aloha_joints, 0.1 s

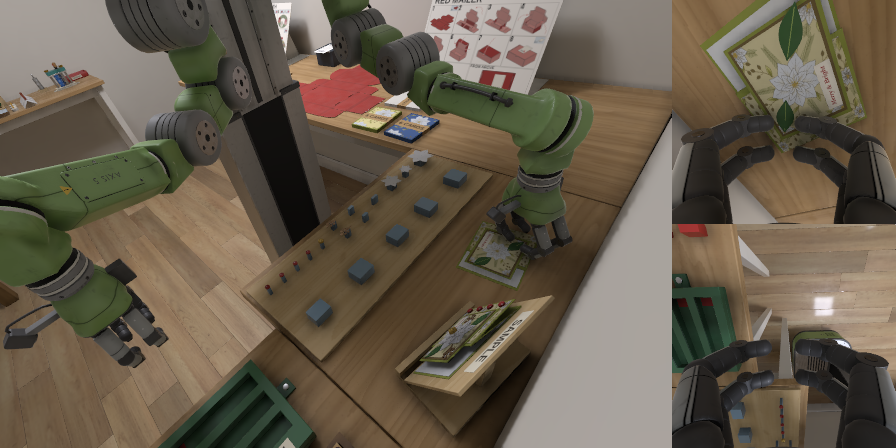R joints 56 -26 94 44 120 150 -118, 300 -515 910, 0 4 -100, -100 -1 0, 22, tips 18 -19 131, 18 19 130, -18 19 131, -18 -19 130. L joints -15 27 42 23 31 -111 28, 624 69 809, 4 8 -100, -92 40 0, 19, tips 18 18 130, 18 -18 130, -18 -18 130, -18 18 130. Torso joints 676. Base. Camera 731 -429 1312, -60 43 -67, 70 69 -18
[-0.270, 0.472, 0.730, 0.405, 0.545, -1.939, 0.487, 0.15, 0.018, 0.018, 0.130, 0.018, -0.018, 0.130, -0.018, -0.018, 0.130, -0.018, 0.018, 0.130, 0.982, -0.460, 1.649, 0.763, 2.088, 2.614, -2.054, 0.18, 0.018, -0.019, 0.131, 0.018, 0.019, 0.130, -0.018, 0.019, 0.131, -0.018, -0.019, 0.130, 0.676, 0.000, 0.000, 0.000]

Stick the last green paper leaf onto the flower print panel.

[-0.270, 0.472, 0.731, 0.405, 0.546, -1.939, 0.487, 0.07, 0.018, 0.012, 0.130, 0.018, -0.013, 0.130, -0.018, -0.013, 0.130, -0.018, 0.013, 0.130, 0.982, -0.460, 1.649, 0.763, 2.089, 2.614, -2.054, 0.17, 0.018, -0.020, 0.131, 0.018, 0.019, 0.130, -0.018, 0.019, 0.130, -0.018, -0.019, 0.130, 0.676, 0.000, 0.000, 0.000]
